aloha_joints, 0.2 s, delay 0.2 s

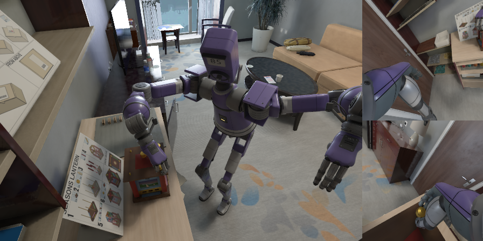R joints 122 28 -86 81 112 -67 -33, 545 -7 209, -1 -4 -100, 12 99 -4, 30, tips 15 24 124, 24 69 125, 6 69 125, -10 40 65. L joints 92 121 -37 106 115 -78 -4, 301 500 367, 0 0 -100, -100 0 0, 96, tips 15 12 123, 21 -106 124, 4 -106 125, -13 -107 122. Torso joints 423. Base. Camera 860 422 893, -57 -53 -63, -66 75 -4
[1.608, 2.115, -0.650, 1.846, 2.011, -1.368, -0.073, 1.00, 0.015, 0.012, 0.123, 0.021, -0.106, 0.124, 0.004, -0.106, 0.125, -0.013, -0.107, 0.122, 2.124, 0.497, -1.507, 1.414, 1.953, -1.166, -0.570, 0.32, 0.015, 0.024, 0.124, 0.024, 0.069, 0.125, 0.006, 0.069, 0.125, -0.010, 0.040, 0.065, 0.423, 0.000, 0.000, 0.000]

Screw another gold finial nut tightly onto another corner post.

[1.608, 2.116, -0.650, 1.846, 2.011, -1.368, -0.073, 1.00, 0.015, 0.012, 0.123, 0.021, -0.106, 0.124, 0.004, -0.106, 0.125, -0.013, -0.107, 0.122, 2.117, 0.488, -1.497, 1.394, 1.968, -1.188, -0.621, 0.27, 0.015, 0.028, 0.124, 0.024, 0.065, 0.125, 0.006, 0.065, 0.125, -0.010, 0.040, 0.066, 0.423, 0.000, 0.000, 0.000]
